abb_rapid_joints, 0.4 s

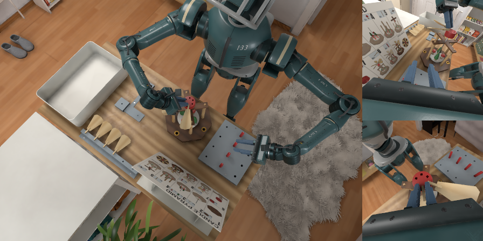R joints 87 34 -78 90 -49 95 -82, 389 -65 1078, -55 42 -72, 60 80 1, 14. L joints 84 76 -86 102 -35 58 -72, 454 228 1069, 14 -87 -47, -99 -17 1, 29. Torso joints 412. Base. Camera 801 152 2078, -31 -17 -94, -48 88 -1
T_ROB_R: MoveAbsJ [87.0,33.7,-78.3,89.5,-48.7,95.1,-81.7], vmax, fine, tool0;
T_ROB_R: g_MoveTo 13.7;
T_ROB_L: MoveAbsJ [84.1,75.5,-86.5,102.0,-34.6,58.0,-72.5], vmax, fine, tool0;
T_ROB_L: g_MoveTo 28.9;
Set_torso [411.9];
Set_base [0.0,0.0,0.0];

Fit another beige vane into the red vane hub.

T_ROB_R: MoveAbsJ [88.5,33.8,-77.6,86.5,-47.9,97.8,-81.8], vmax, fine, tool0;
T_ROB_R: g_MoveTo 17.7;
Set_base [-0.1,-0.1,0.0];
